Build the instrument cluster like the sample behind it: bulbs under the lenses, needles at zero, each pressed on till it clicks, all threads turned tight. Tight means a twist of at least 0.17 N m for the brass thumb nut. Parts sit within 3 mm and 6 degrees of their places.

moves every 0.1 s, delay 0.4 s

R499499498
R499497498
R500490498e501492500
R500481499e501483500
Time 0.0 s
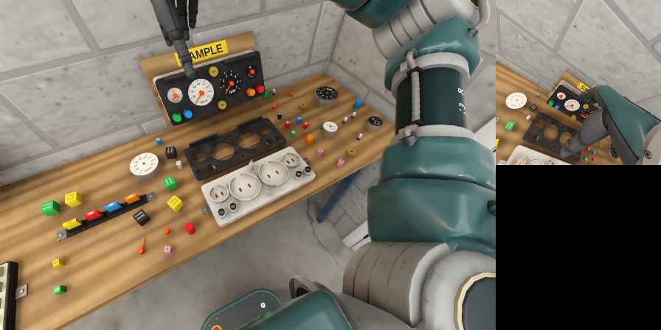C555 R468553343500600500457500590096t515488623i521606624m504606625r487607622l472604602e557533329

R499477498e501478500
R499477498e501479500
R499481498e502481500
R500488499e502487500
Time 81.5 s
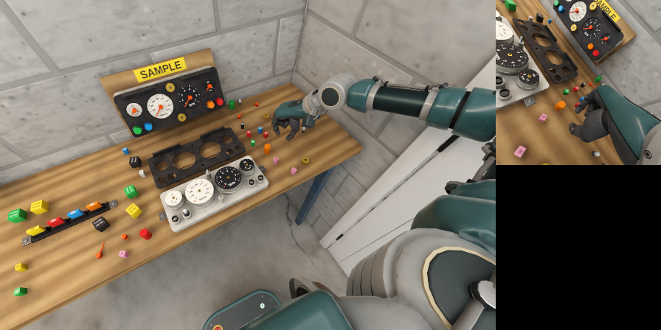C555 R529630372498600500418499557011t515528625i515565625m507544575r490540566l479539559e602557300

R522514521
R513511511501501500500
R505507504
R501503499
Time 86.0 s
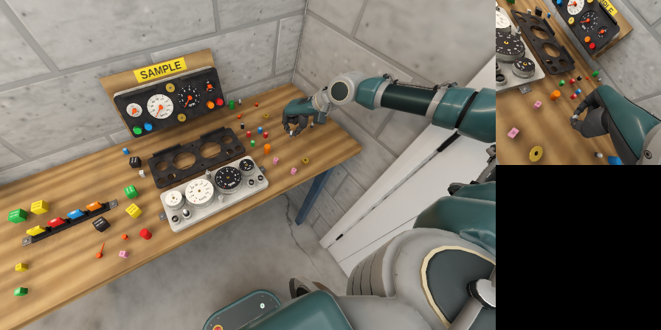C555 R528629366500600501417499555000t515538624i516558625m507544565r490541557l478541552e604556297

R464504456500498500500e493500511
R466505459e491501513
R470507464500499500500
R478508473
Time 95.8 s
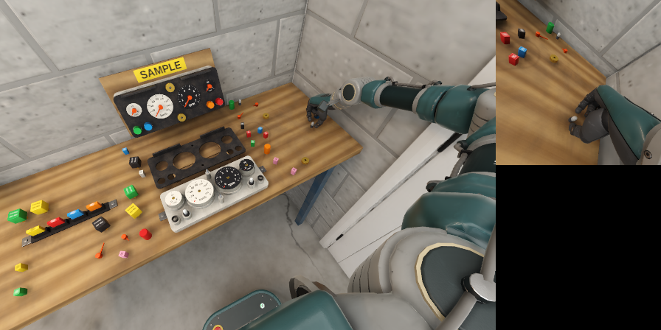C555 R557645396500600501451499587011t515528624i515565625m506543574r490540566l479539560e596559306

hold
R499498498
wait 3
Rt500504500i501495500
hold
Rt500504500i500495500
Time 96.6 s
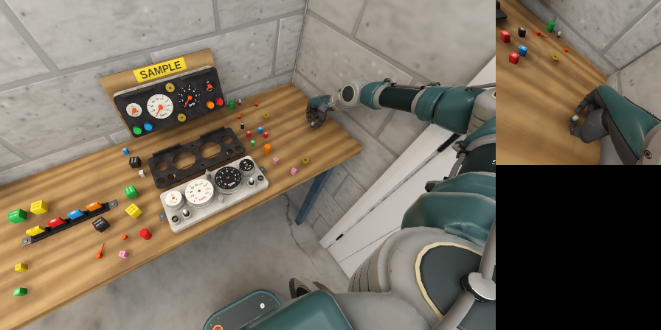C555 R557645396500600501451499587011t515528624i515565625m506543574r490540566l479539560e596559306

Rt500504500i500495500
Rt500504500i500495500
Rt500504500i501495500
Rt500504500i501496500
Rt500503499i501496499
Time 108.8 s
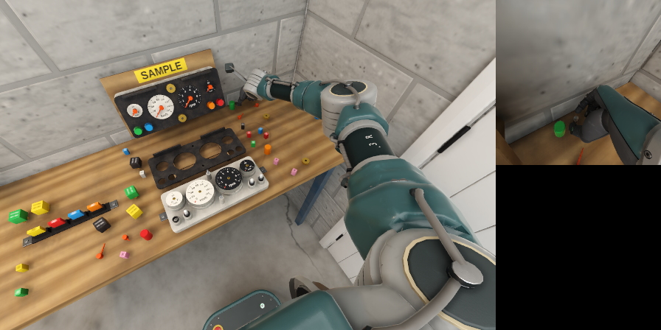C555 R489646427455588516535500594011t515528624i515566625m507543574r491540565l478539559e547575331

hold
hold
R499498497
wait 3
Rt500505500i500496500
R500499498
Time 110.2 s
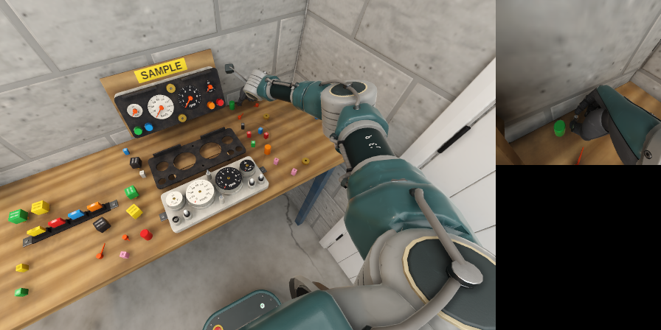C555 R489646427455588516535500594004t515533624i515561625m507543574r491540565l478539559e547575331

Rt500507497i500494497m500500498r499500499l500500499
Rt501511496i501490496m500500497r500500497l501500497
R500497498m500500497r500500497
R500493498m500500497r500500497l501501497
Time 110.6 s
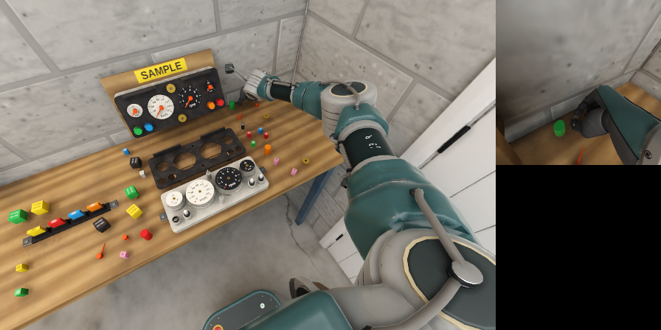C555 R489646427455588516535500594000t515536625i516558626m507543574r491540565l478539559e547575331

R500485494500499500500m500500497r500500497e508490501
R501478487500497500500m500500497r500500497l500500498e518485501
R502474477500494500500m500500497r500500497l500500498e529483497
R503473464500490500500
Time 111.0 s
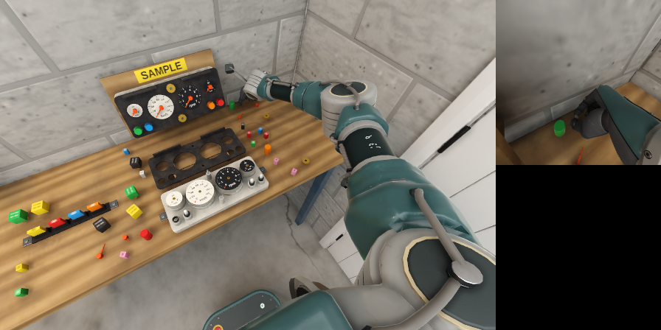C555 R489646427455588516535500594000t515537624i516557625m507544571r490540563l479539556e548574331

R503474455500487500500m500500497r500501498l500501498
R503476450500486500500
R500479448499485500500m500500497r500501498l500501498
R498483446499484500500e532487484
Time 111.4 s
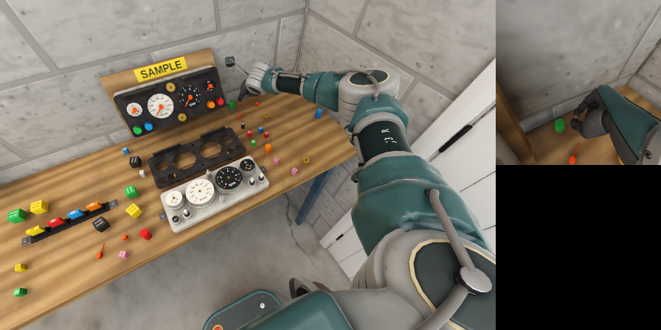C555 R490636420454588513529500596000t515537624i516557625m507544567r490540559l479540554e561566329

R495487445499483501500
R493492444499482501500m500501499r499502499l500501500
R491496444500482500500
R488498445500482500500
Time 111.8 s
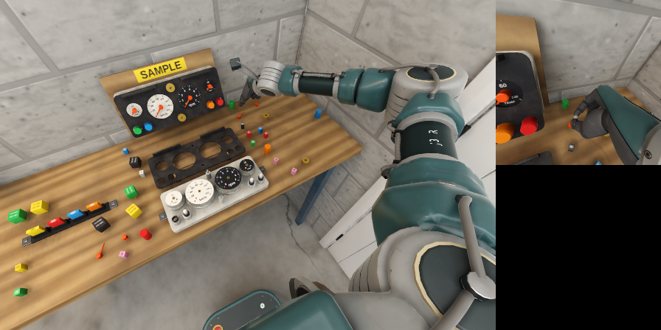C555 R491626399453588504508500600000t515537624i516557625m507544564r491541557l478541551e578560322

R486499445499482500500
R483500446499483500500
R481500447500483500500e502498498
R479500448500483500500e499497501
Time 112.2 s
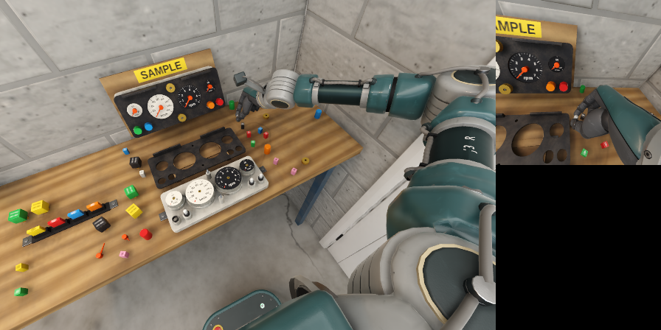C555 R488623375453588492483499598000t515537624i516557625m507545563r490543556l478542551e587559315

R476500449500483500500e496499504
R474500450499483500500
R472502452499483500500
R470504453500483500500
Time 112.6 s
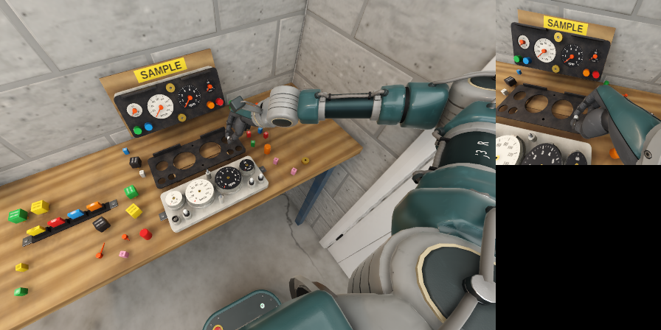C555 R481622352457588481458499591000t515537624i516557625m507545563r490543556l478542551e589558314

R468506454500484500500
R467508455500484500500e471507518
R466509457500485500500e466506519
R466510459500486500500
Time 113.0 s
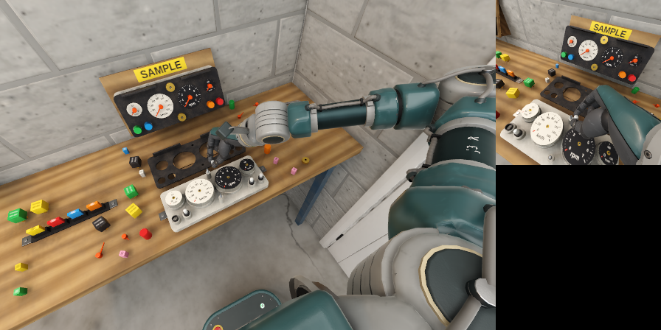C555 R470623330463588470437500577000t515537624i516557625m507545563r490543556l478542551e583560319

R471512466500488500500
R479514475500491500500
R487514485500495501500
R495511493500498501500
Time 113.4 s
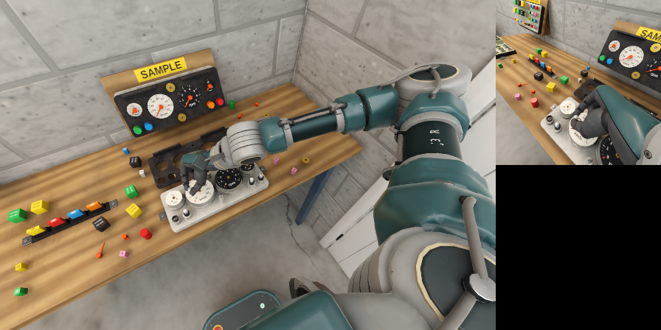C555 R456627311471588462420500560000t515537624i516557625m507545563r490543556l478542551e567564327

R499507498
hold
hold
hold
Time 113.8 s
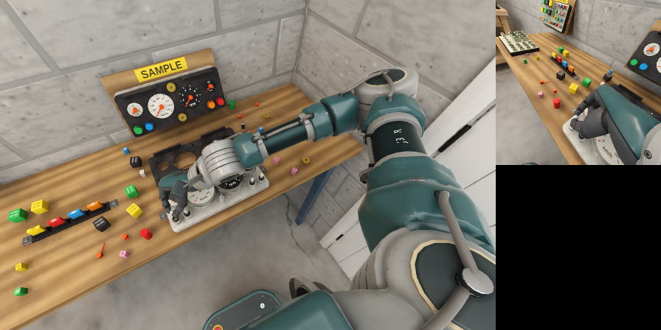C555 R449632302475588459414499551000t515537624i516557625m507545563r490543556l478542551e560569329

hold
hold
R500501499
hold
hold
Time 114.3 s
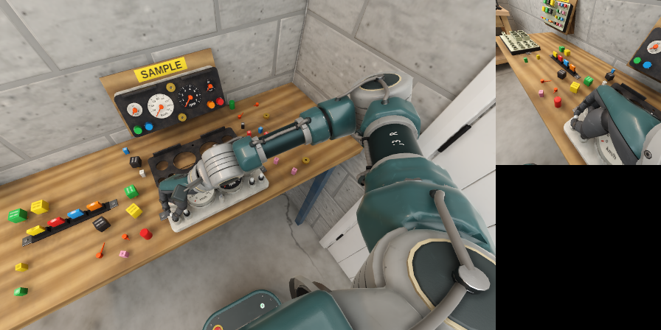C555 R449634302475588459414499551000t515537624i516557625m507545563r490543556l478542551e560569329

hold
R500501499
R500503499
R500505499
R500506498
R500506498
hold
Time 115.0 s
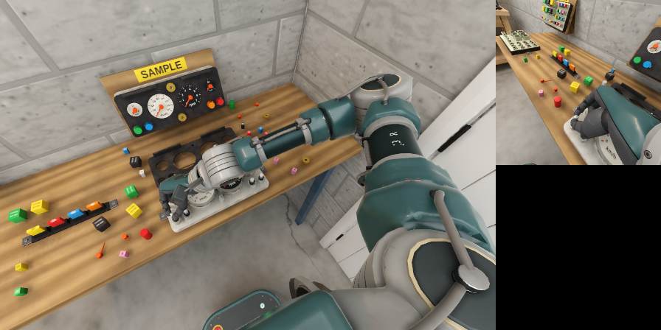C555 R449634302475588459414499551000t515537624i516557625m507545563r490543556l478542551e560570329

R499501499
hold
hold
Rt501508498i501493498
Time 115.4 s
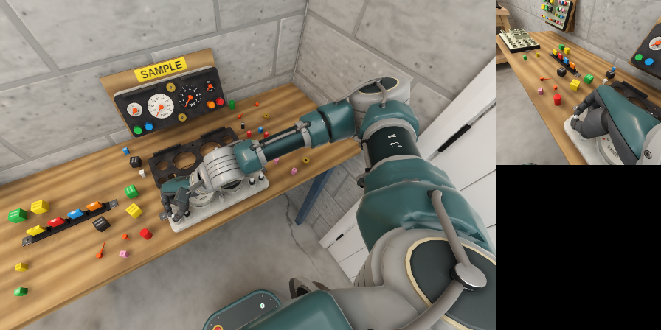C555 R449637302475588459414499551000t515537624i516557625m507545563r490543556l478542551e560571329

Rt500503499i500498499
Rt500499500i500501500
Rt500498500
Rt500498500i500501500
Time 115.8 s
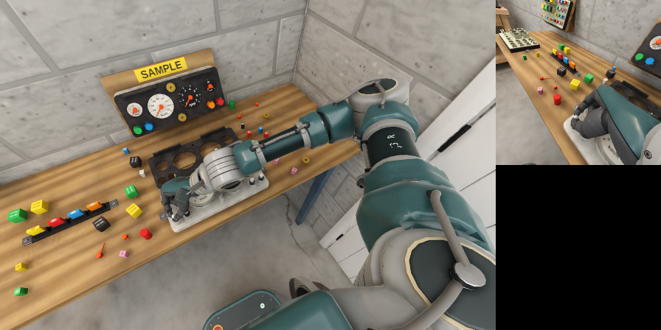C555 R449637302475588459414499551000t515537624i516557625m507545563r490543556l478542551e560572329

Rt500498500i500502500
Rt500495500i499505500m500500502r500499501l500499501
Rt500495500i499505500m500500504r500499502l500500503
Rt500496500m499500505r500498506l500499504
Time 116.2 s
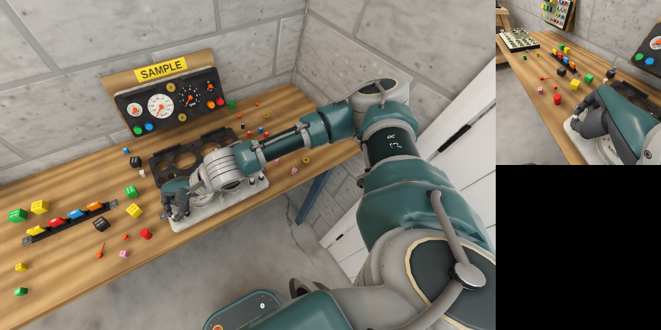C555 R449637302475588459414499551002t515535624i516559625m507545563r490543556l478542551e560572329

Rm499497505r500499504l501498506
Ri500501500m500498505l501498504
Rm500501504r500500502l500500502
Rt500499500m500501504l500500502
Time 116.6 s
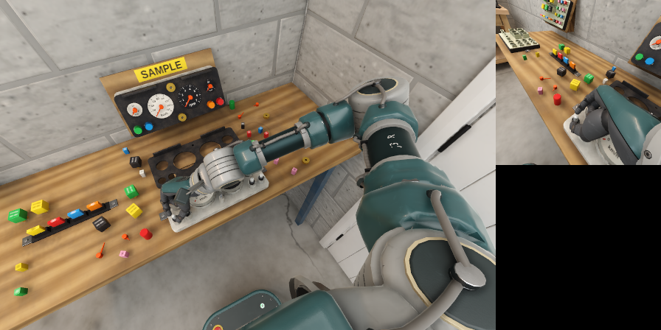C555 R449637302475588459414499551009t515530624i515564625m507545567r490541559l478542554e560572329

Rr500500502
Rr500500502
Rr500500502l501499501
R500496498501500499500r500500502
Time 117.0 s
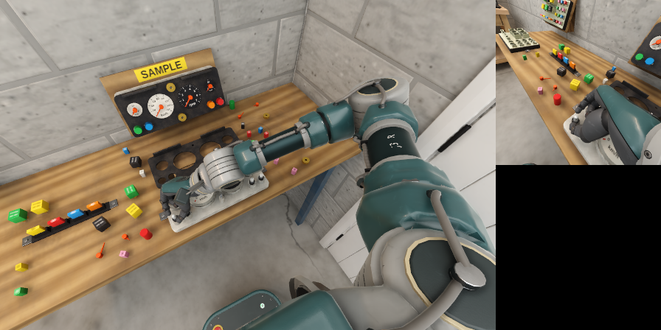C555 R449637302475588459414499551010t515529624i515565625m506544572r490541563l478540558e560572329

R500492498502500498500
R500490496508500495500e492491504
R502489493515500491500e484490506
R503491491520500488500
R504494491522500486500
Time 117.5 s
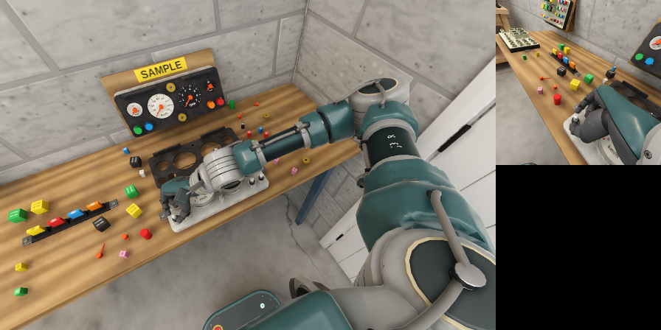C555 R449636302476588460414499551011t515529624i515565625m506543574r490541565l479539560e560570329

R504498492519500488500
R503499493515499491500
R503500496508499495500
R501500498
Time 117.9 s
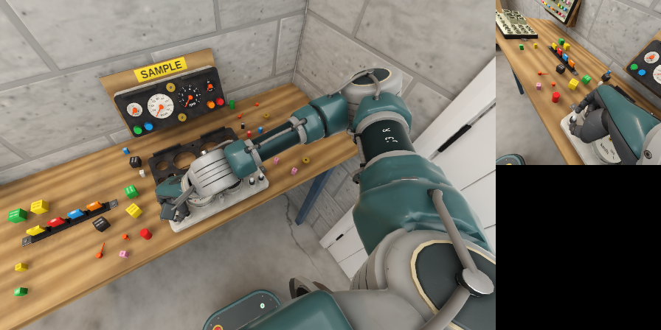C555 R451632300489598482414500551011t515529624i515565625m506543574r490541566l479539560e549567332

hold
hold
hold
R499501498
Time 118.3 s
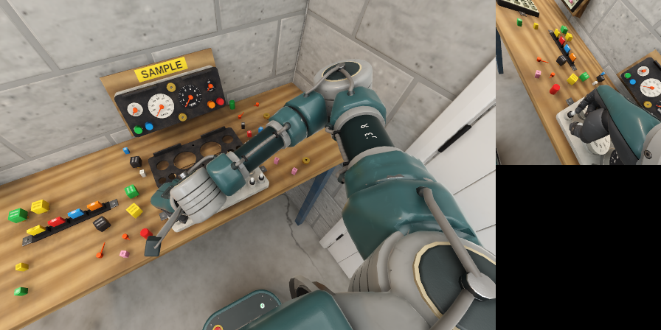C555 R453632299500600500413500550011t515529624i515565625m506543574r490541566l479539560e543566333

R499502499500501501500
R500503499
R501505499500500500500
R501507499
R503510499e502502499
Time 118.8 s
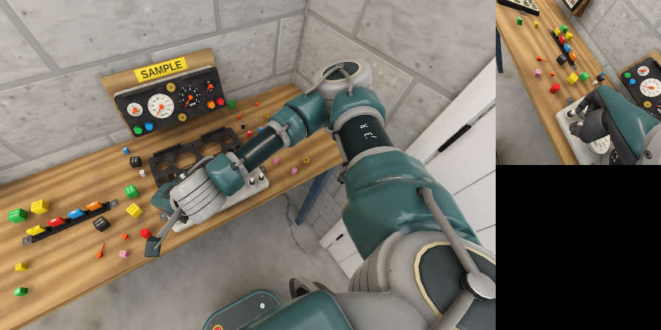C555 R453633299499600499413500550011t515529624i515565625m506543574r490541566l479539560e543567333

R504513499
R504516499
R505517498
R505517498i499503502
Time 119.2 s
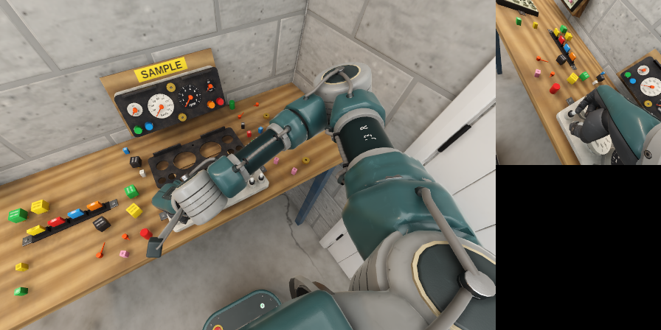C555 R452634299498600500414498550010t515529624i515565625m506543574r490541566l479539560e543568333

Ri499504502
Ri499505503
Ri499506503
hold
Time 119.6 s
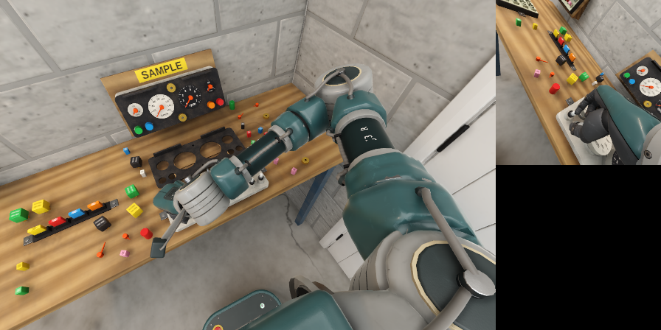C555 R452634300496600501413496550009t515529624i516562624m506543574r490541566l479539560e544569334

Ri499507503
R503517499i499508503
R502518499
R502518499i499508502
R501514499
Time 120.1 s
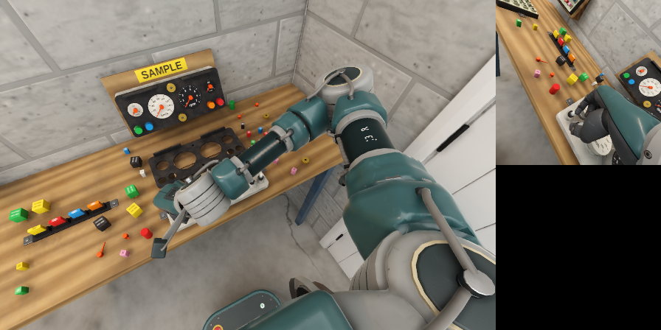C555 R452634300495600501413495550009t515529624i515562625m506543574r490541566l479539560e544569334

Ri500496499
Ri501495499
R500500497i501493499
Ri501491498
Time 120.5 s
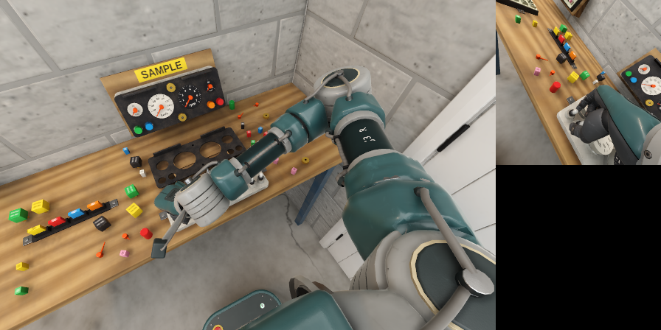C555 R453638300498600500414498551015t515529624i514573628m506543574r490541566l479539560e544570333

Ri502489498
R500499497t501498500i502491498
R500496496i502490498
R500492496
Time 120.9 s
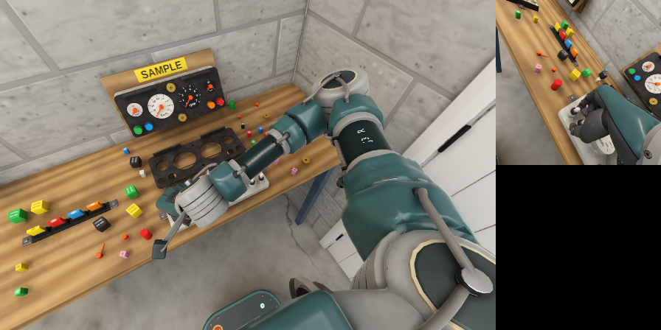C555 R453638300499600499414499551015t515528624i514573627m506544574r490541566l479539560e543570333

R499488495i502489497
R499486495i502488497
R500488495i502488497
R500492497
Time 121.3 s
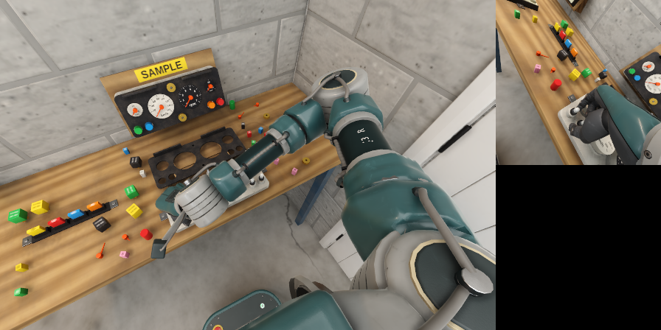C555 R453638300499600499414500551016t515527624i514572626m506544574r490541566l479539560e543569332

Ri499503501
R499499500i499507502
hold
hold
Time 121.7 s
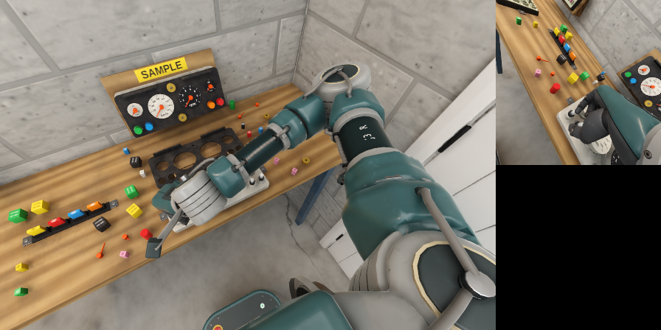C555 R453633299499600499414500551010t515526624i516560623m506543574r490541566l479539560e543567333

R499501499
R499503499
R500504498
R500505498
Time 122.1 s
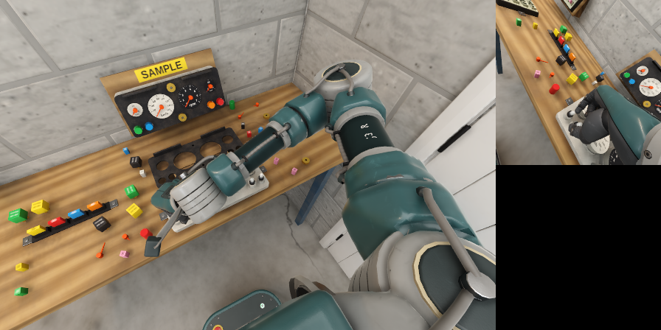C555 R453632299499600499414500550013t515526624i516566625m506543574r490541566l479539560e543567333

R500507499501500500500
R501508500e501501500
R502512499i499501500
R503515500i499502501
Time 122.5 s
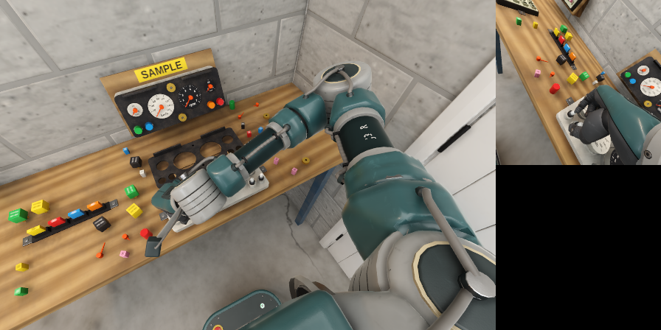C555 R453633299499600499414500550013t515526624i516566625m506543574r490541566l479539560e543568333

R504518500
R505520500i499504502
R505521499i499505502
Ri499506502
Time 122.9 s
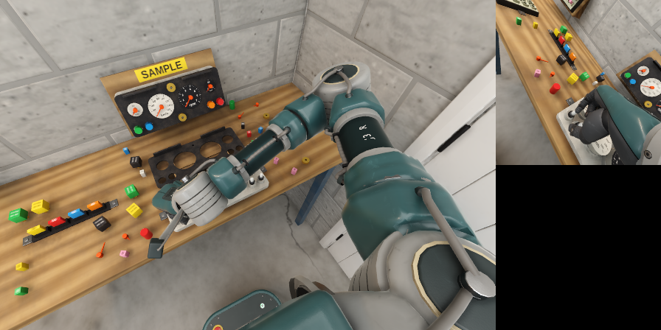C555 R452634300497600501413497550013t515526624i515565624m506543574r490541566l479539560e543568334

Ri499507503
Ri500504502
Ri501497500
R501498495t500502500i501490499
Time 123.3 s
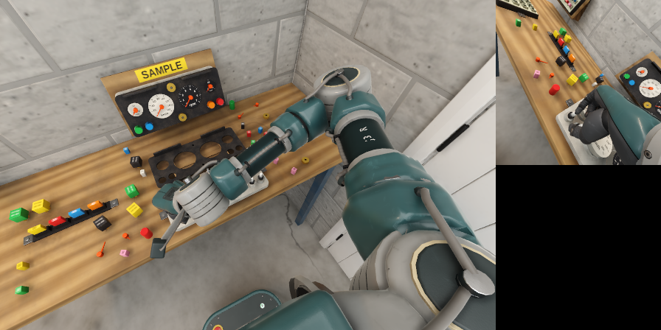C555 R451635301495600502413494550012t515526624i515563624m506543574r490541566l479539560e543569334

R500494495t500510498i502481496m500500499r500500499l500500498
R499490496t501515496i504476494m500500497r500500497l501500497
R499486496t501511497m500500497
R499485494t501506498m500500497r500500497l501500497
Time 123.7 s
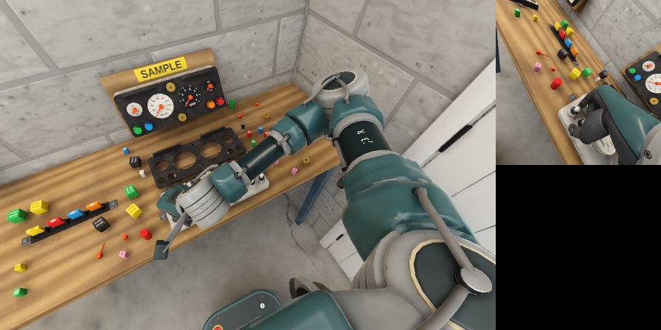C555 R453639300498600500414499551018t515526624i514575627m506543574r490541566l479539560e543570332

R499487492t499489503i500499500m500500502r500500502l500500502
R499493493i499505502m500500502r500500502l500500502
Rm500500502
Rm500500502r500500502l500500501
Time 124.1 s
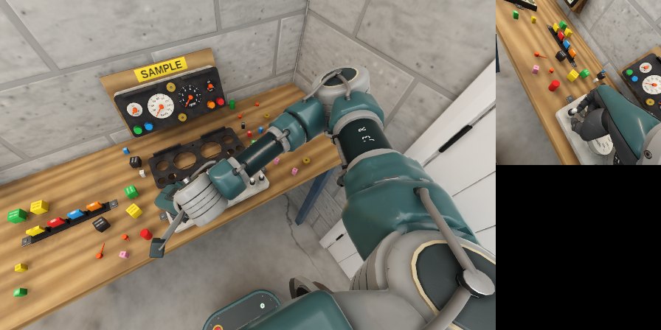C555 R453635300499600500414499551000t516540621i515563625m507543571r490541563l479539557e543567332

Ri500501500
hold
hold
R499499498
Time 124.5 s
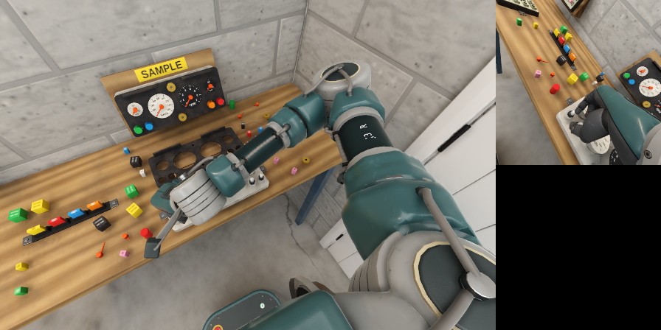C555 R453632299499600500414499550010t515529624i515565626m507543573r490540565l479539559e543567333

R499500498
R500502499
R500505499
R501508499e501500500
R501509499499500500500e502502499
R502512499
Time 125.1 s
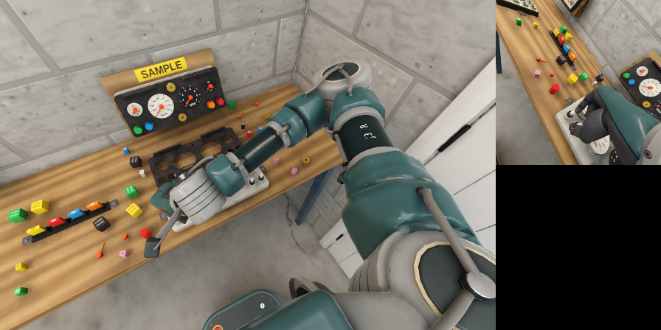C555 R453632299499600500414499550011t515528624i515565626m507543574r490540566l479539559e543567333

R503515499
R504518499i500501500
R504519499
hold
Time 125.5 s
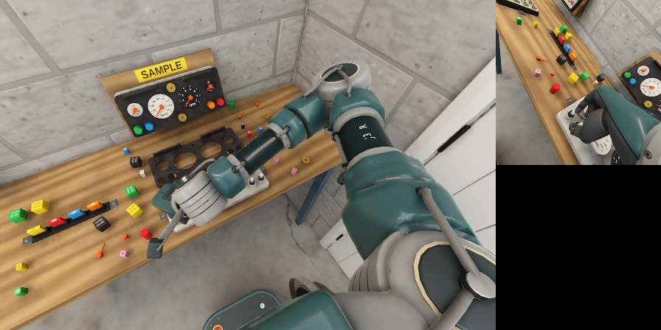C555 R452634300498600500414498550011t515528624i515564625m507543574r490540566l479539559e543568333

Ri499504502
hold
Ri499505503
R505516497t500494500i499513503
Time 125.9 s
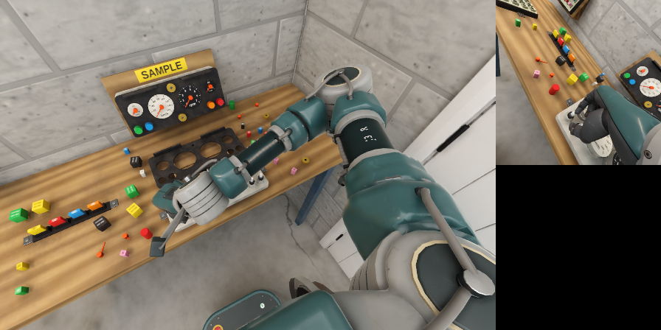C555 R451635301495600501413496550010t515528624i516562624m507543574r490540566l479539559e544569334

R504513497i499515503
R500501496i500509501
R495482495500498499500
R486476493501495499500i500496499
R475477491500490499500i501494499e477479504
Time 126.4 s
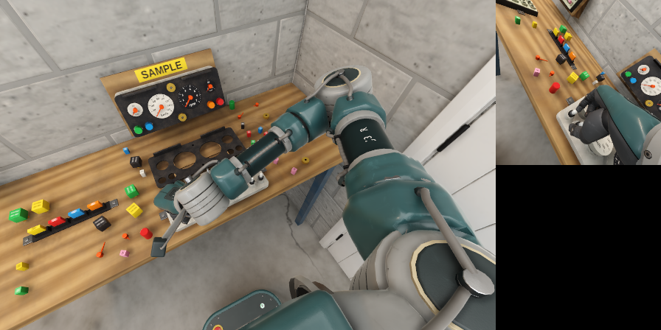C555 R453637300498600499414499551021t515524624i514576627m507543574r490540566l479539559e544570333

R465486490500486500500e471482503
R459499488500483500500
R462511488500483500500
R470520491500487500500
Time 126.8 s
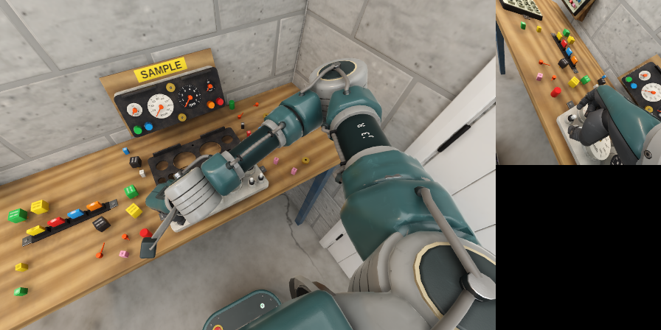C555 R447629297499600499410500543021t515522624i515574626m507543574r490540566l479539559e537563334

R482522494500492500500
R492517496500496501500
R498509498
R500504499
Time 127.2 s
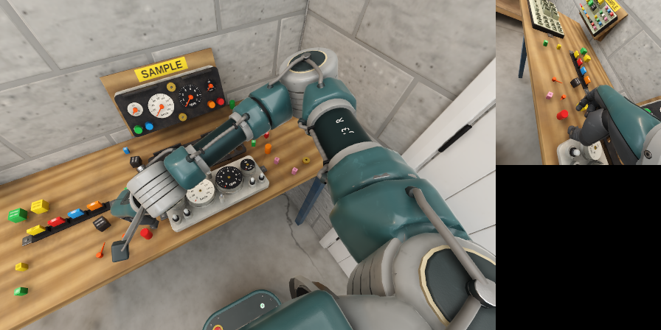C555 R432632293500600499402500521020t515522624i515572626m507543574r490540566l479539559e524563334

hold
hold
hold
R500502498
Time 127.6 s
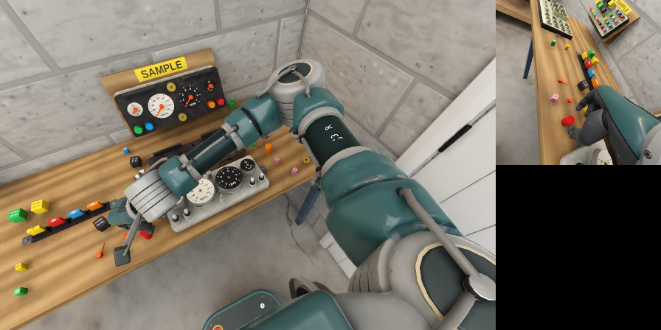C555 R430637292499600499402499518020t515522624i515572626m507543574r490540566l479539559e522567333

R500505498e497500499
R500510498
R500512498
R500511499
R500508499
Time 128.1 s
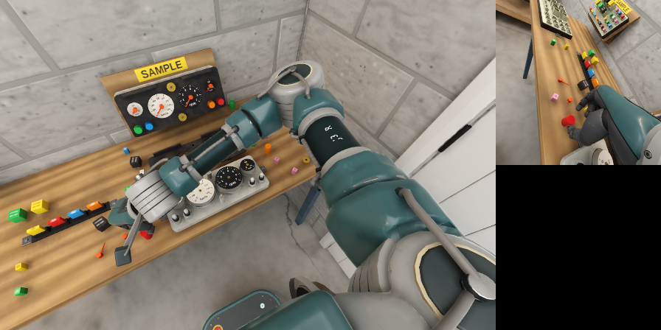C555 R430638292499600499402499518020t515522624i515572626m507543574r490540566l479539559e522567333

R500504499501499500500
hold
R499500498
hold
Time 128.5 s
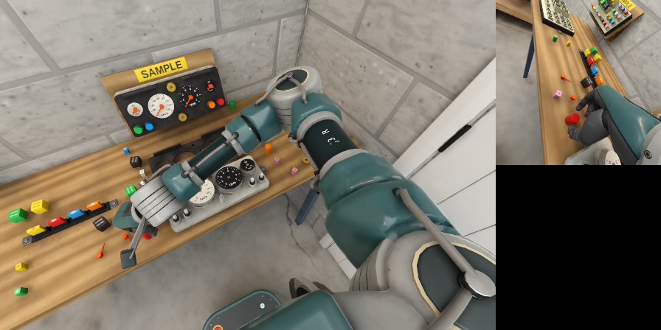C555 R430643292499600499402499518020t515522624i515572626m507543574r490540566l479539559e522570332

hold
hold
R500500499t500503501i500494500
hold
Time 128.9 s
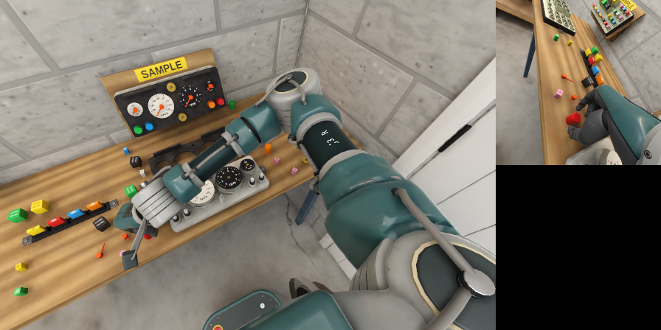C555 R430643292499600500401499517020t515522624i515572626m507543574r490540566l479539559e522570332

Rt500504500i500494500
Rt500506500i500494500
Rt500506500i500494500
Rt500505500i500493500
Rt500502499i500496499
Rt500506498i501493497m500500499r500500499l500500499
